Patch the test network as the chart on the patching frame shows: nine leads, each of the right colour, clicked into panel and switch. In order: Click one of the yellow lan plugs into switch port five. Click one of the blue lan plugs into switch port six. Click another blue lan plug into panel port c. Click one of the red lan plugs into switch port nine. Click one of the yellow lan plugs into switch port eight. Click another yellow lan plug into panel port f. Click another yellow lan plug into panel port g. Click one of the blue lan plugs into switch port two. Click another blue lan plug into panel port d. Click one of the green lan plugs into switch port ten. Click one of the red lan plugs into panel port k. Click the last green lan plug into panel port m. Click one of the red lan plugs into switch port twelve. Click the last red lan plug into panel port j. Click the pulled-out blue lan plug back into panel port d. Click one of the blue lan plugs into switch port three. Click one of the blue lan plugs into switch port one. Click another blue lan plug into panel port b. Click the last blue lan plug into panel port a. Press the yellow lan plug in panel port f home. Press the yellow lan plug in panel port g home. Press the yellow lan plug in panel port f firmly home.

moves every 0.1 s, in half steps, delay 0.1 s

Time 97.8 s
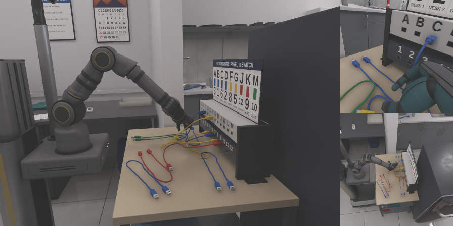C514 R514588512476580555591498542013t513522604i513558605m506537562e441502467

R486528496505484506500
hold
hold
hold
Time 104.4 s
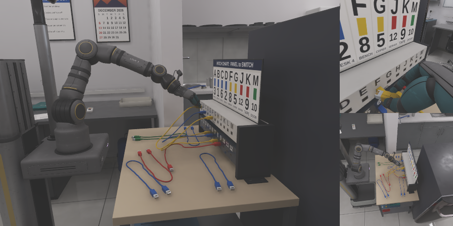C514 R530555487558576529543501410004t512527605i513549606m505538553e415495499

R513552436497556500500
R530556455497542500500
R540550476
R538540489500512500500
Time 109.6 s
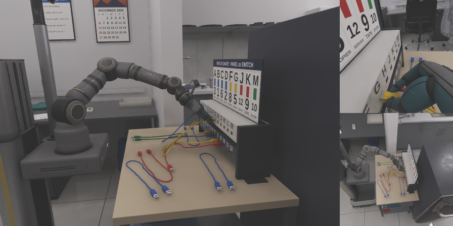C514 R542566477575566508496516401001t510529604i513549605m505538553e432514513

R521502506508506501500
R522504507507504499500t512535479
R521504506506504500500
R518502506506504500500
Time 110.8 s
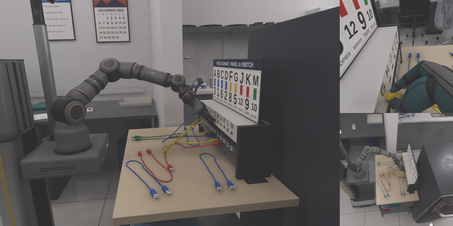C514 R544565477575566507490522403000t505531602i513550606m505538553e435514511

Rt500499500
R494496500t500499500i500501500
R481484493t500498500i500501500
R463470487t500496499i499502499
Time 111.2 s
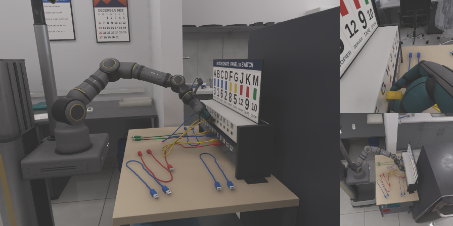C514 R545566478575566507490522403003t505529603i513553606m505538553e435514511

R452462484t504493501i500505499m500499504
R454466484t506494501
R464474486t506495502i500503500m500499507
R479484491500500500500t504498501
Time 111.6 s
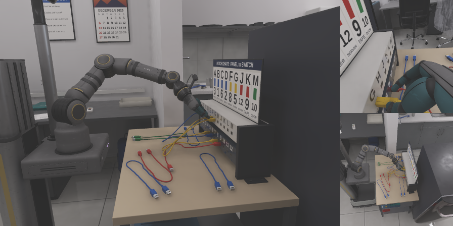C514 R537560476575566508491522403012t509523603i513558605m505536556e427508511

Ri500499500m500501503
Rm500500502
Rm500500502
Rm500500502
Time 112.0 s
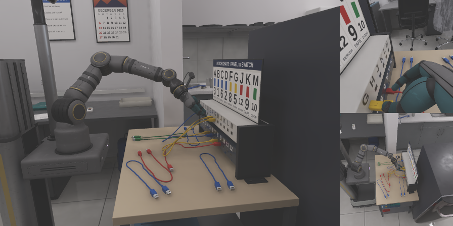C514 R535559475575566508491522403013t512522604i513558605m505536561e426507511

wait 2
R502502493497498503500
R504508480488494508500
R510520462476486515500e522502486
R514532440464478526500e536502477
R519544421452468536500e547502465
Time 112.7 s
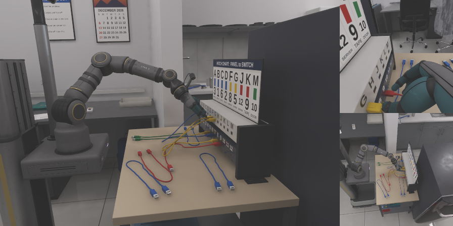C514 R536560473573568506493517402013t512522604i513557605m505536562e427507510

R520556401443458547500e559506455
R518566387435448559500e564508442
R516574375431440567500e568508428
R513578370429432574500e567508416
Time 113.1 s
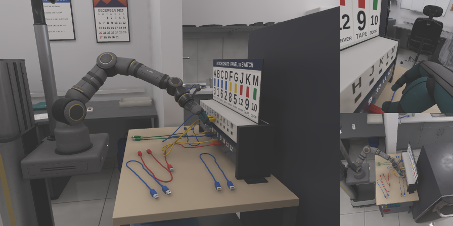C514 R538569459554584497513489401013t512522604i513557605m505536562e435508504

R510580367431424576500e564508405
R504576370433420579500e556508396
R499572374436416576500e545508390
R498562381441416572500e534506389
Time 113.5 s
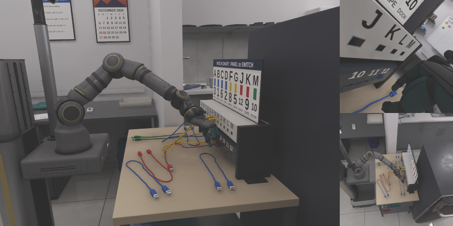C514 R539583435517595474563469429013t512522604i513557605m505536562e448510486

R496550388447418564500e524506390
R495538399452422557500e512504395
R494528410458430549500e504504404
R493518424463438540500e496502416
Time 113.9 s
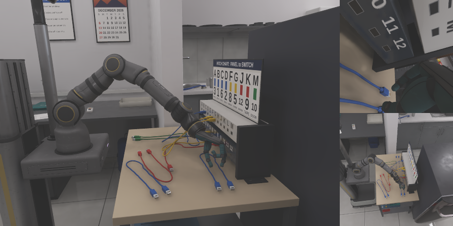C514 R538590419502588453592480467013t512522604i513557605m505536562e450511473

R493510437469448532500e494502431
R495504451477460522500e491500447
R497500466483472514500e493500464
hold
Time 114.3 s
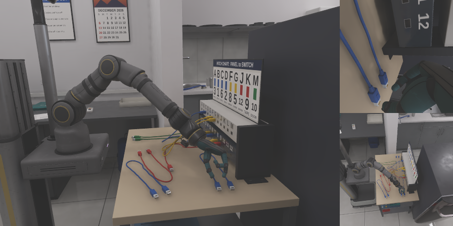C514 R536593408502578438600497499013t512522604i513557605m505536562e450511461

hold
hold
hold
hold
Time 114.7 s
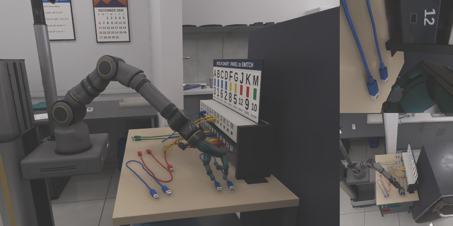C514 R536592405504576435600500506013t512522604i513557605m505536562e449511459

hold
hold
R501500502
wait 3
R500508506
R498518510
R496530514500502500500
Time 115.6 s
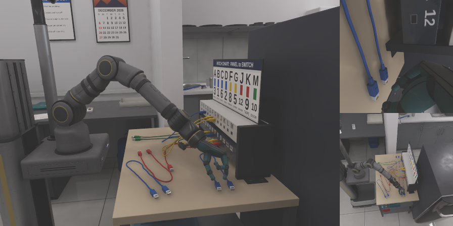C514 R536593406504576435600500506013t512522604i513557605m505536562e449511459

R496536514
R498534510
R500528506
R500518503
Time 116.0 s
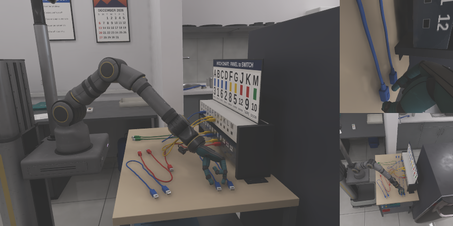C514 R536598408503576435600500505013t512522604i513557605m505536562e450513459

R501510502
hold
hold
hold
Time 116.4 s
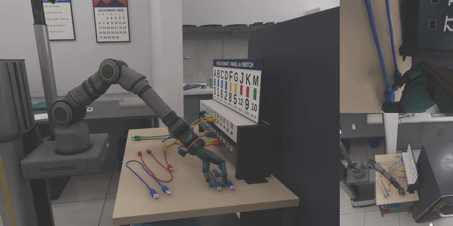C514 R536600408503576435600500505013t512522604i513557605m505536562e451514458

Rt501502500i500497500
R500498497t501505500i500495500
Ri500495500
Rt500504500i500495500
Rt500504500i501495500
Ri501494500
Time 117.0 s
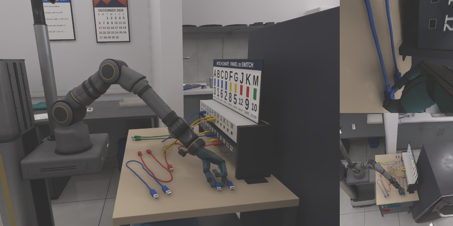C514 R536600408503576435600500505006t513526604i513552606m505536562e451514458

Rt500502499i500497499
Rt501506498i501493497m500500499
Rt501510497i502490496m500500497
Rt501511497
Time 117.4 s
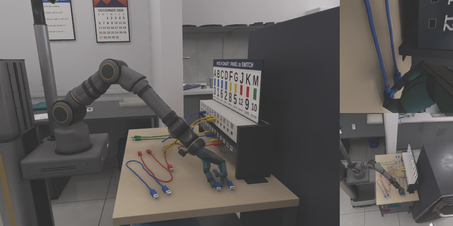C514 R536600408503576435600500505004t513527604i513550605m505536562e451514458

Ri501490497m500500497
R497492500t501514495i501487495m500500497
R491476502501498502500i502486495
R485454513501494502500t501515495m500500497
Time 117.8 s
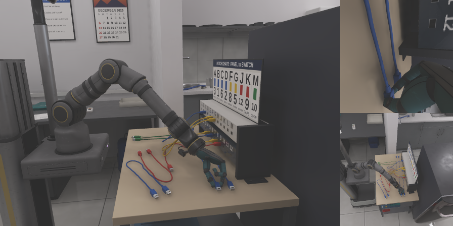C514 R536600408503576435600500505003t513528604i513550605m505537558e451514458

R479430540501482502500
R477416568500472500500
R477410593500460500500t502514495i502485494m500500498
R479414608501454502500
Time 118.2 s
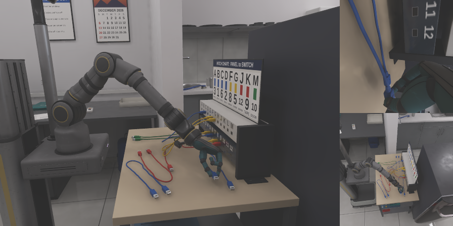C514 R534591413508576436599500512003t513528604i514550605m505537555e445507460

R483418618501450502500
R484422622501448502500m500501499
R482428626501446502500
R482436629501444502500
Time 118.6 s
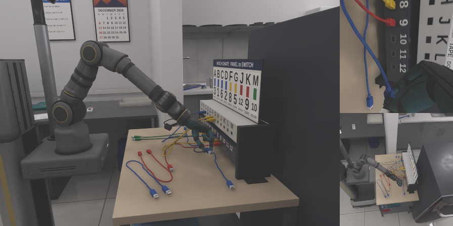C514 R531577430524576440593500537003t513528604i513550605m505537554e433497463

R482446632501442502500
R483454636501442502500
R483458636501442502500
R484460638501440502500
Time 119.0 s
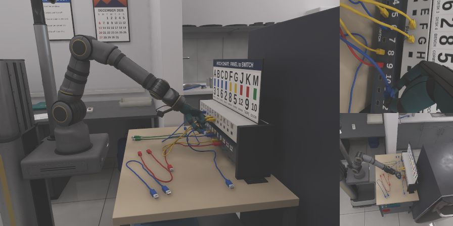C514 R529567454542577451575501566003t513528604i513550605m505538553e422491466

R484460638501440502500
R484462638501440502500
R484468638501440502500
R485474639501438502500e504500502
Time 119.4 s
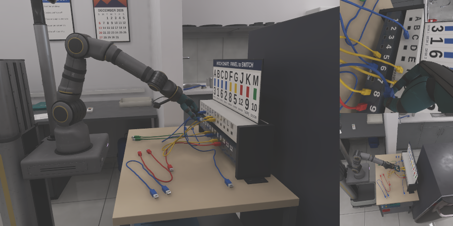C514 R527562473554577465554501584003t513528604i513550605m505538553e419490468

R485486639501438502500
R485498639503438503500
R485508639501438502500
R487524632501442502500
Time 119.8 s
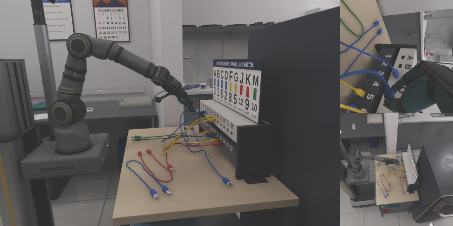C514 R525559496561577485523501597003t513528604i513549605m505538553e421490469

R488550618503448500500
R493578596503458500500
R504604563
R517612533501486502500
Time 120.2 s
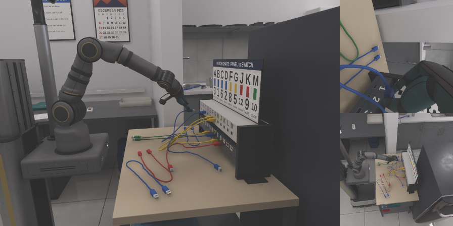C514 R523565516563578503494500600003t513528604i513550605m505538553e430494469

R533602514
R541582507500498500500
R541558504e553546491
R532538504
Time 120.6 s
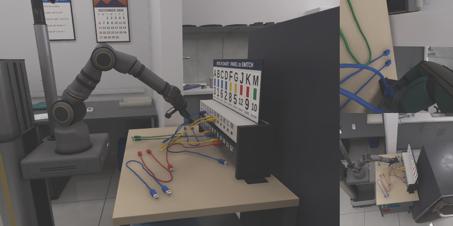C514 R527582521562578508488500599003t513528604i513550605m505538553e442502468

hold
R510508499
hold
hold
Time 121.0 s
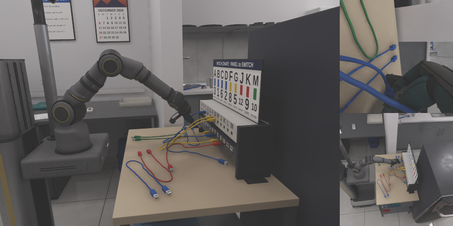C514 R531587521562578508488500599003t513528604i513550605m505538553e446506467

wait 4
R502496499
hold
hold
hold
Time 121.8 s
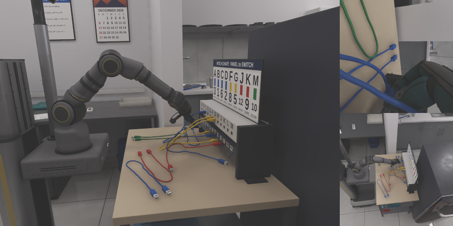C514 R531586521562578508488500599003t513528604i513550605m505538553e446506467

hold
R499500498
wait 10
R503498500
R506498500503502497500
R510500502506502495500
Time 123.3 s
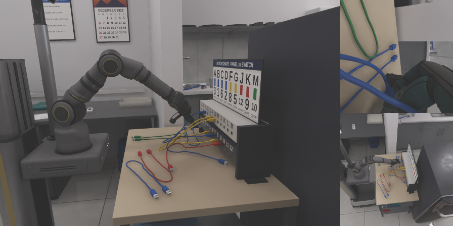C514 R532586521562578508488500599003t513528604i513550605m505538553e446506467

R514500501509502495500
R514500501507502496500
R514500501506502498500
R513500502
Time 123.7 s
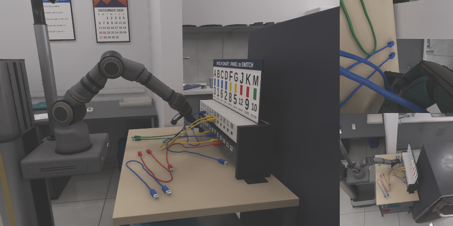C514 R533586522564576510489497599003t513528604i513550605m505538553e447508466

R514500501
R511500501499498498500
R510500499496496498500
R507498499494494500500
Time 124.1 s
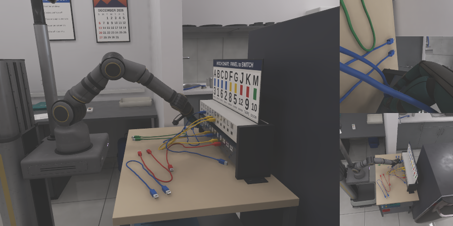C514 R535587522565576510489496599003t513528604i513549605m505538553e449509466

R509500498493492498500
R510500497493492498500
R511500498493492498500
R511500498494494500500
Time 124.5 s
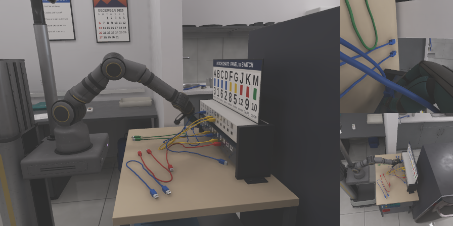C514 R536586522565575510485500599003t514528604i513549605m505538553e449509467

R513500500496496498500
R510500499497496500500
hold
hold
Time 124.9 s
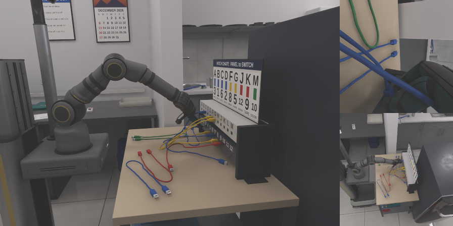C514 R537586522565576510482502598003t515528604i513549605m505538553e450510469

hold
R502500499
R502500499500502500500
hold
hold
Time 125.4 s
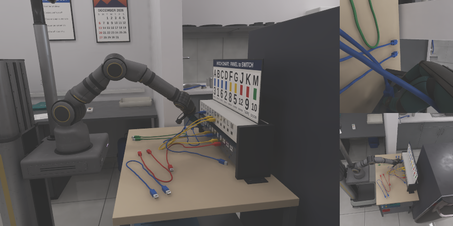C514 R537586522565576510481502598003t515528604i513549605m505538553e450510469

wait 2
R503500497502500499500t500517494i503483493
R503502497500498494500t502528486i506472485
R502502496498496489500t504536479i508465477
R505502496495494485500t504536479
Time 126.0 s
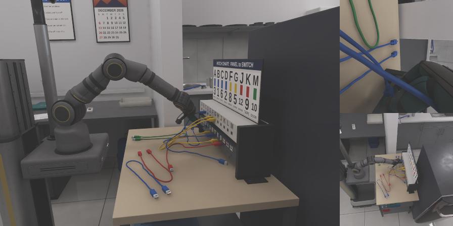C514 R537586522565575511482502598003t514528604i513549605m505538553e450510469

R507502496494492487500i508465476
R510502497494492490500
R513502497495492491500t503535479
R516502497493494492500
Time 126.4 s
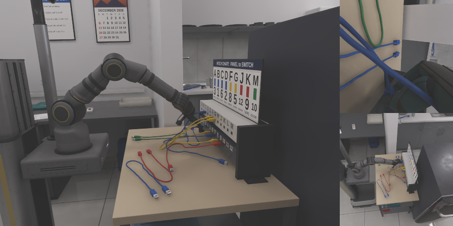C514 R537586522570571512477506597002t516529604i513549605m505538553e450510467

R517500496493494495500
R520502496492494497500
R520502496493494498500
R523502496493494498500t500534480i508464476
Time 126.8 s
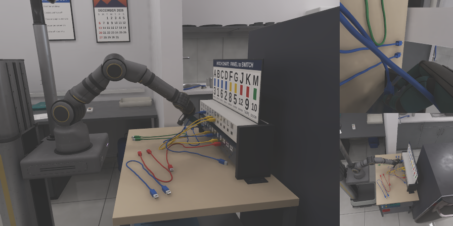C514 R538586522571569512474510596001t517530603i513549605m505538553e450510468

R525502495493494498500
R526504493493496498500t501534480
R522504495493496498500
hold
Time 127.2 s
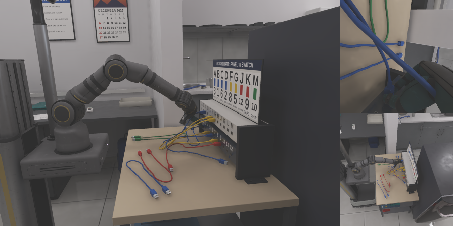C514 R539586522571570513470513595001t518530603i513550605m505538553e451511470

R520504493
R519504494499500498500
hold
hold
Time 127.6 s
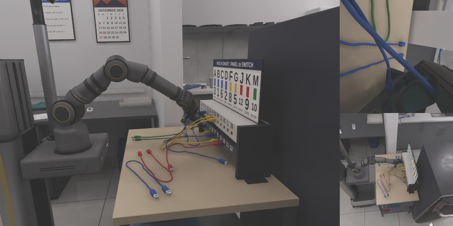C514 R539586522571570513468515594000t520532603i513550605m505538553e451512471

hold
R510506494t498519492i504477490
R505506493t500502499i501498499
Rt500499500i500501500
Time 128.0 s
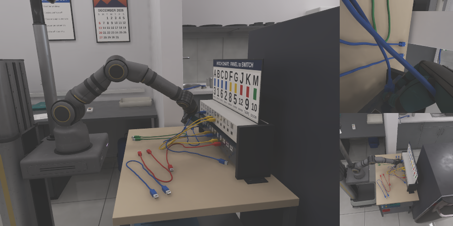C514 R540586522571570513468515594000t520532603i513551606m505538553e451512471

R505504496t500498500
R487490498t500497500i500499499
R466468497t500497500i500500499
R444428496t497493501i499503499m500500502
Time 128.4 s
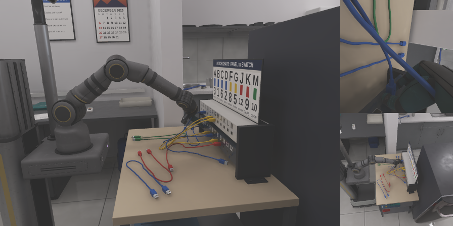C514 R539586522571569512469515594004t520530603i513555606m505538553e451511470

R430392492t495493502i499504500m500500504
R430368473501502502500t493493502i500503500m500500504
R433364447501504502500t493495501i500501500
R436384407504506502500i500499500m500498504
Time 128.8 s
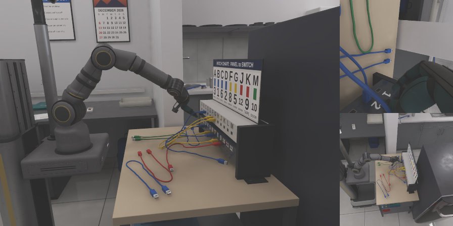C514 R529570520571569512470515594013t515522604i513558605m505538557e440500470

R439416373505510503500
R451454345508512503500t501500500m500500504
R466484329510512505500t501501500m500500502
R486512322511512504500
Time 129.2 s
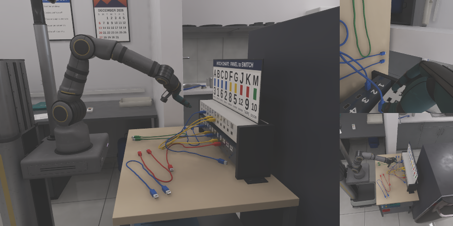C514 R520557501571569510474512596014t512520604i512558605m506536561e424491468

R503532323511514504500m500500501e517512449
R523550327510514502500
R538564335510514502500
R554580345508512503500
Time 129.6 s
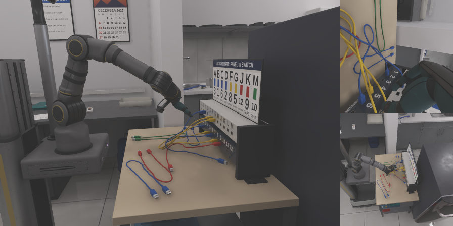C514 R520562473571570509481506598013t512521604i513557605m506536562e424492461

R566592362507512502500
R570606379506510500500
R568614402506510500500
R564612437
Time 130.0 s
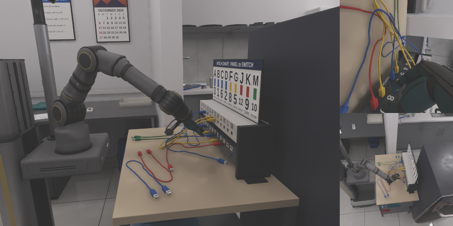C514 R530576452571570508487501599013t512521604i513557605m506536562e437503449

R560600469
R553576491
R544552502
R528528505
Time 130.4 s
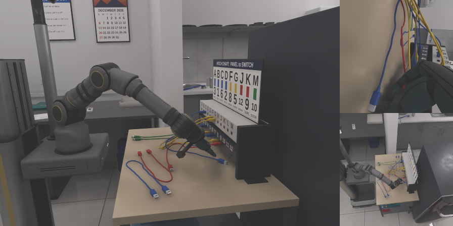C514 R540592446570571508489500599013t512521604i513557605m506536562e449520443

hold
R505504503
hold
hold
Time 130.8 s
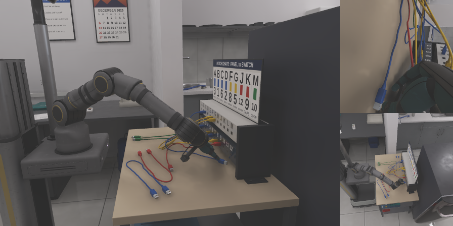C514 R542594446571570508489500599013t512521604i513557605m506536562e450521443

hold
Rt500505500i500495500
hold
R500498500t500505500i500495500
Rt500504500i500494500
Rt500504500i501495500
